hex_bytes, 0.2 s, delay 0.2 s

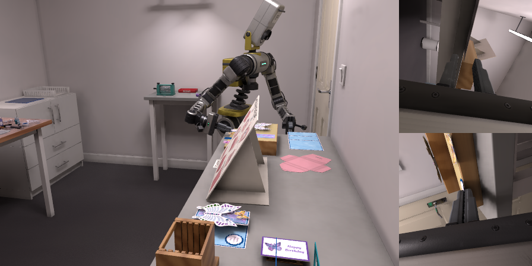R 143 451 1630, 93 27 -23, -27 96 7, 1. L 488 488 1729, -22 0 -98, 0 -100 0, 26. Base. Camera 488, -1 28 96, 100 2 0

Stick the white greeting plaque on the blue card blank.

8007D97F77167FD805FFF800800800800800800C29800800800
